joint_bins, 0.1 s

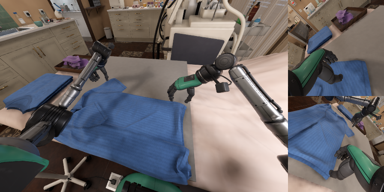R joints 60 27 -39 97 77 -89 -39, 509 -45 855, 0 -1 -100, 4 100 -1, 51, tips 15 14 124, 21 80 125, 4 79 126, -13 81 122, -27 82 109. L joints 56 38 -23 86 7 -114 88, 589 428 859, 8 0 -100, -4 -100 -1, 51, tips 15 -14 124, 21 -80 125, 4 -80 125, -12 -81 122, -28 -82 109. Torso joints 173. Base. Head 15 35. Camera 178 23 1215, 65 21 -73, 25 -97 -6

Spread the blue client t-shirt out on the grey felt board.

127 128 128 127 127 129 126 134 128 128 128 128 128 128 128 128 128 128 128 128 128 128 128 131 124 125 120 126 131 128 136 128 128 128 128 128 128 128 128 128 128 128 128 128 128 128 128 128 128 128 128 128
